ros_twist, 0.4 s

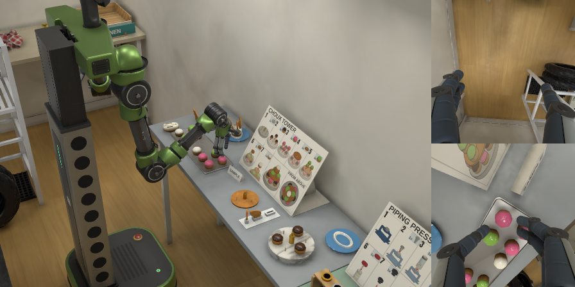R 496 -167 79, 0 -1 -100, -80 -59 0, 45, tips 0 -32 145, 12 31 147, -12 31 147. L 181 760 56, 0 0 -100, -100 0 0, 126, tips 0 75 145, 12 -74 147, -12 -74 147. Base. Camera -483 -1918 1444, 39 73 -55, 88 -48 -1

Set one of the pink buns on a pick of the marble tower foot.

right_twist: {linear: {x: -0.001, y: 0.002, z: 0.000}, angular: {x: 0.00, y: 0.00, z: 0.00}}
right_gripper: {position: 0.046}
right_thumb: {thumb_x: 0.000, thumb_y: 0.000, thumb_z: 0.000}
right_index: {index_x: 0.000, index_y: 0.000, index_z: 0.000}
right_middle: {middle_x: 0.000, middle_y: 0.000, middle_z: 0.000}
left_twist: {linear: {x: 0.000, y: 0.000, z: 0.000}, angular: {x: 0.00, y: 0.00, z: 0.00}}
left_gripper: {position: 0.126}
left_thumb: {thumb_x: 0.000, thumb_y: 0.000, thumb_z: 0.000}
left_index: {index_x: 0.000, index_y: 0.000, index_z: 0.000}
left_middle: {middle_x: 0.000, middle_y: 0.000, middle_z: 0.000}
cmd_vel: {linear: {x: 0.000, y: 0.000}, angular: {z: 0.000}}
